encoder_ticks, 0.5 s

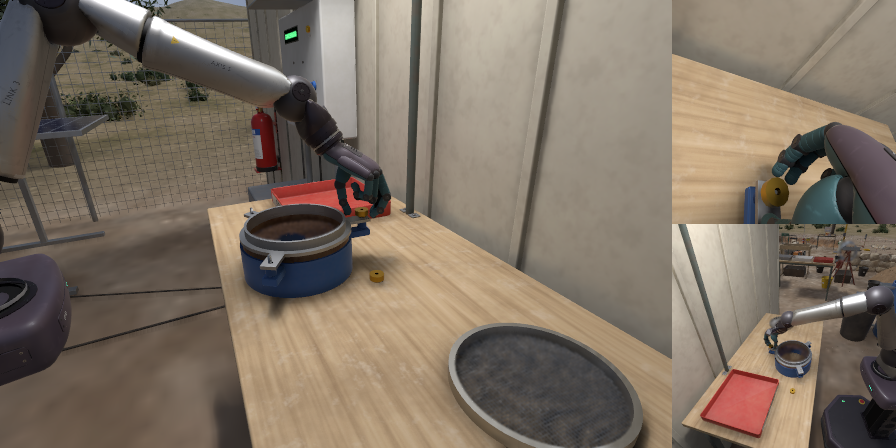R joints -9 36 -25 82 -8 35 40, 661 -122 903, -1 2 -100, 75 -67 -2, 34, tips 15 22 124, 24 71 125, 6 72 125, -10 41 66, -21 40 59. Torso joints 556. Base. Camera 243 -674 1162, 50 77 -39, 83 -56 -4
1940,2455,1766,2976,1953,2446,2508,34,15,22,124,24,71,125,6,72,125,-10,41,66,-21,40,59,556,0,0,2048

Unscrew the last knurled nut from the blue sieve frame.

1876,2728,1552,2571,2050,3065,3175,34,15,22,124,24,71,125,7,72,125,-10,41,65,-22,40,59,556,0,0,2048
